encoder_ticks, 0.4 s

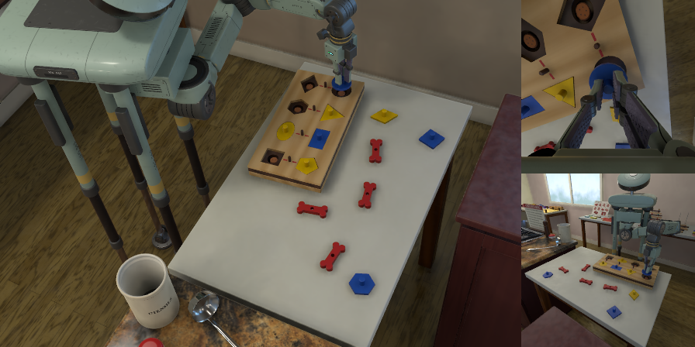R joints -85 105 74 108 -109 -100 7, 622 208 106, 0 0 -100, 56 83 0, 13. Torso joints 617. Base. Camera 850 -1255 1501, -22 59 -78, 97 22 -10
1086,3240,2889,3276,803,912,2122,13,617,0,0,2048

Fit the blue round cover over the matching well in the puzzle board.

1087,3238,2893,3271,807,907,2133,9,617,0,0,2048
